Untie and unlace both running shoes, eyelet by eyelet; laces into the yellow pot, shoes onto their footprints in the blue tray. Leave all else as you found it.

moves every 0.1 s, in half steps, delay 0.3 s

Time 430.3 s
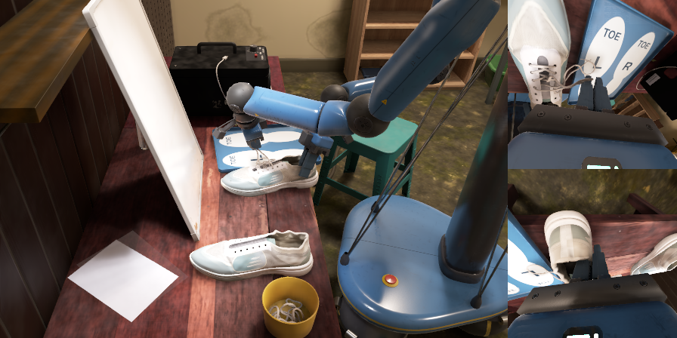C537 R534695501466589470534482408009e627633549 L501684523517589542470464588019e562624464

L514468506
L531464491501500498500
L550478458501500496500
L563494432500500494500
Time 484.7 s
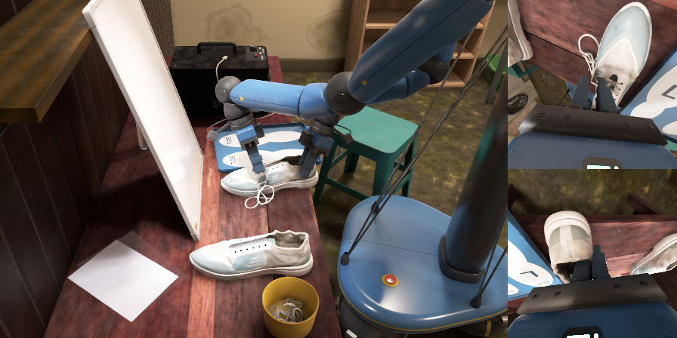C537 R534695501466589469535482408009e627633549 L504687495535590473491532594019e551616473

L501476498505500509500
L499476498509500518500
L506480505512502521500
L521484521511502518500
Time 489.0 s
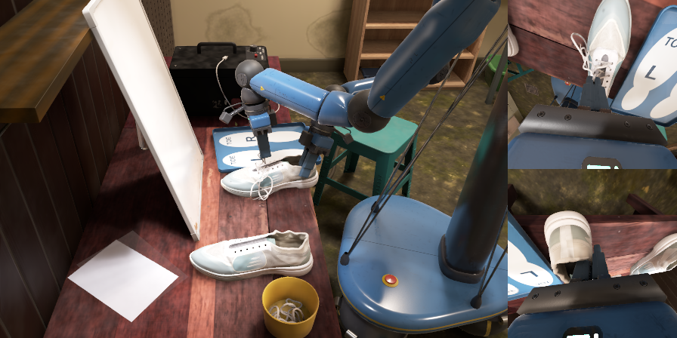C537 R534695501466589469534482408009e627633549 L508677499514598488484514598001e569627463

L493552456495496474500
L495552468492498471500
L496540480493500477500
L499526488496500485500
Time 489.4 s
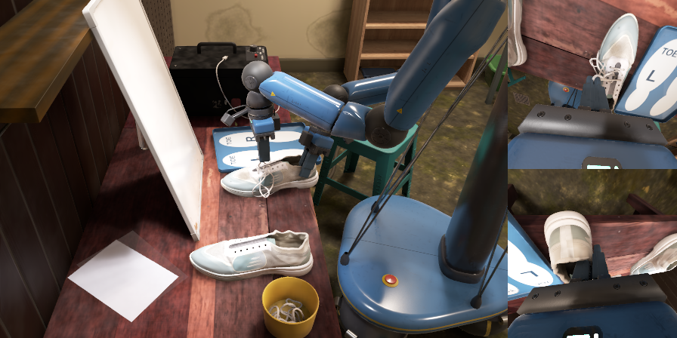C537 R534695501466589470534482408009e627633549 L506677488515599493482510598001e569627459

L500512494498500492500
hold
hold
L498500501500500500518
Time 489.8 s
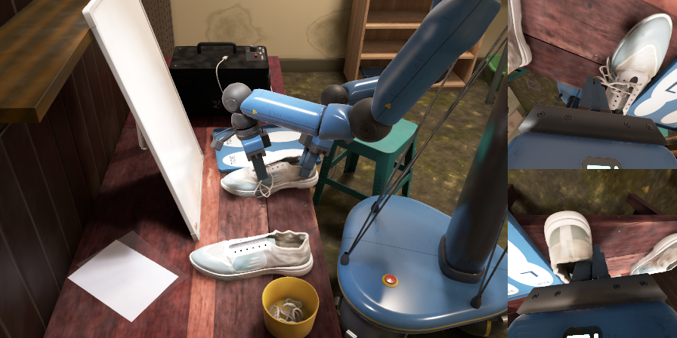C537 R534695501466589469534482408009e627633549 L506685484530595489484516597001e562625460

hold
hold
hold
L502500499501500502500
L504492499502500508500
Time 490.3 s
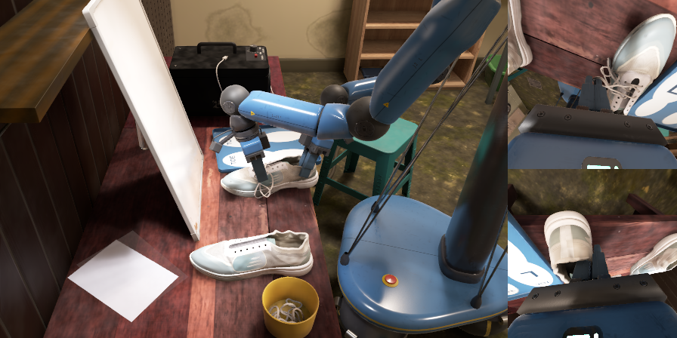C537 R534695501466589469534482408009e627633549 L506685484530595489484517597018e562625461

L508482500504500513500
L519470509506500519500
L526464526505502524500
L526482555500504513500
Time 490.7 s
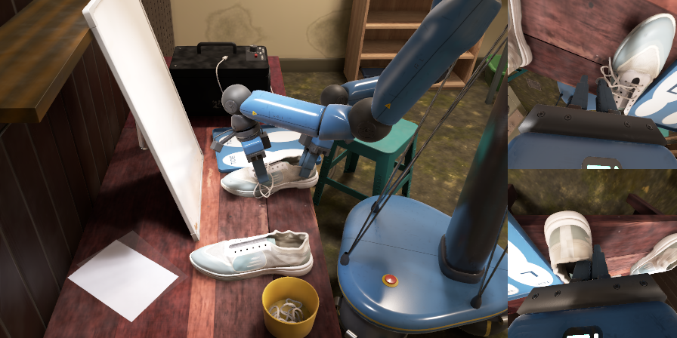C537 R534695501466589469534482408009e627633549 L507683483525596491483514598019e566626459

L523502581496504499500
L520508590491502492500
L519508586491502490500
L516506568493502492500
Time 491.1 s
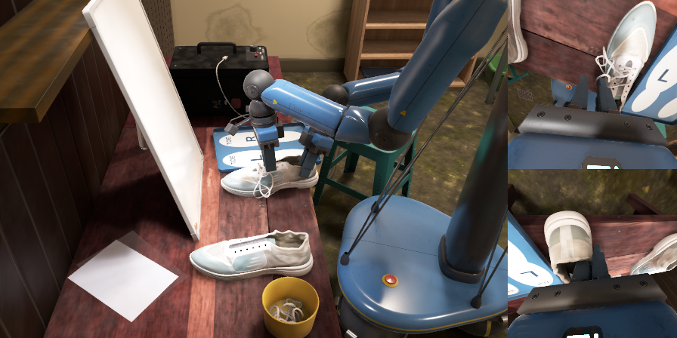C537 R534695501466589470534482408009e627633549 L512679495515598490484512598019e572628461

L511504545494500493500
L505502524
hold
hold
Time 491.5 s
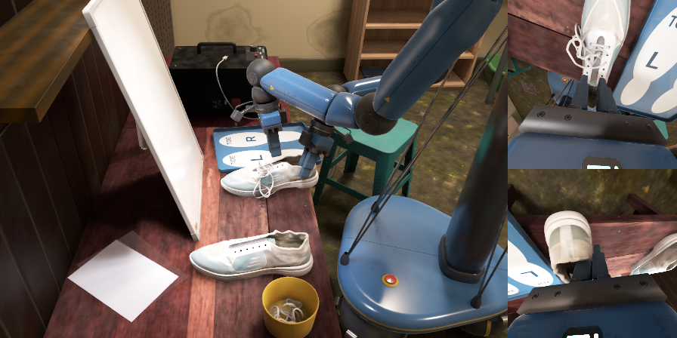C537 R534695501466589470534482408009e627633549 L515681509520597484486519597019e566624470

hold
hold
hold
L500512500494500493491
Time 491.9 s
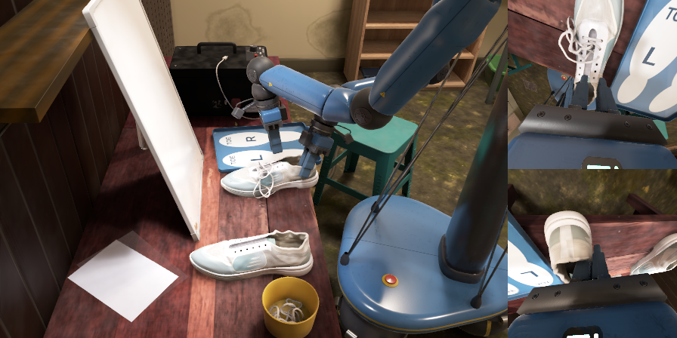C537 R534695501466589470534482408009e627633549 L516681511521596484486520597019e566624471

L498524499490500486500
L496530501487500483500
L494532500486500481500
L485524498490502488500
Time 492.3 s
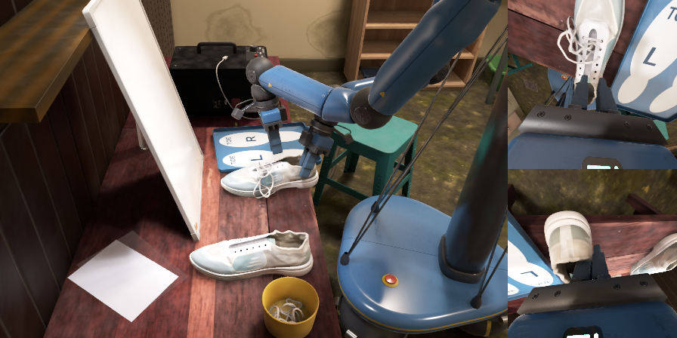C537 R534695501466589470534482408009e627633549 L516683511526594480487524596019e563622474

L476514495497500497500
L471510492
L471508494500500500500
L482506497
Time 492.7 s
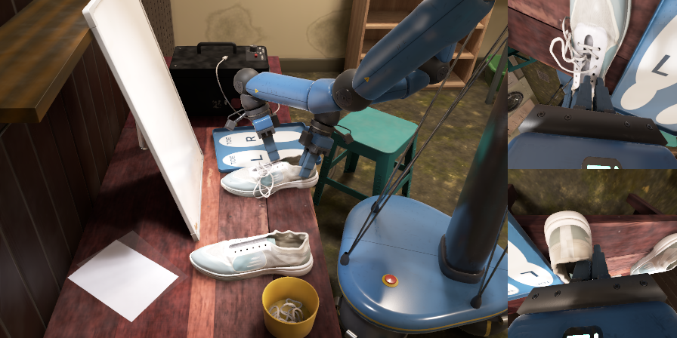C537 R534695501466589470534482408009e627633549 L513689511535590473490532594010e553614480

L494506500
hold
hold
hold
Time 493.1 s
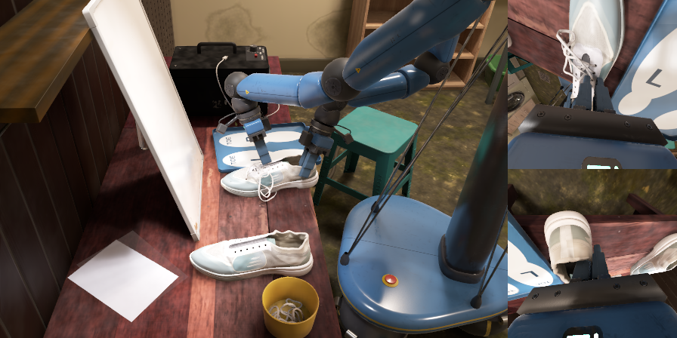C537 R534695501466589470534482408009e627633549 L509690509535590473490532594010e549611481

hold
L500502500500500500490
hold
hold
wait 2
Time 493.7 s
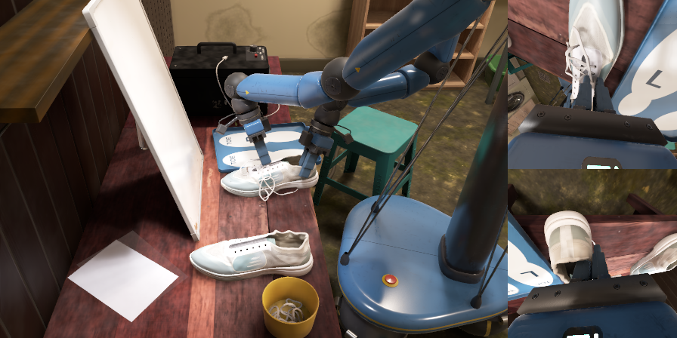C537 R534695501466589470534482408009e627633549 L509690509535590473490533594010e549611481

hold
L500492494
L499472484502500501500
L499460475506500507500
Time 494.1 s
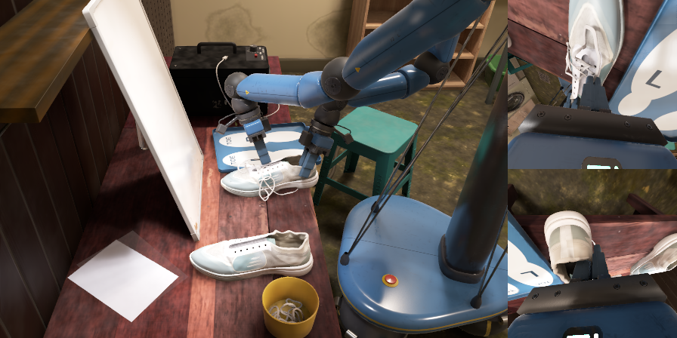C537 R534695501466589470534482408009e627633549 L509690509535590473490532594001e549611481

L498462471510500514500
L495466470516498520500
L495466468518498526500
L496458464519500528500
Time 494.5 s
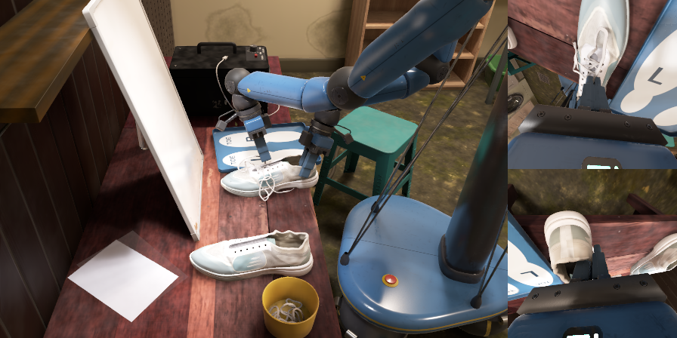C537 R534695501466589470534482408009e627633549 L508683505529593477488527596001e557619474

L493448454519500530500
L493470448513498517500
L494514443503498495500
L492544450496498478500
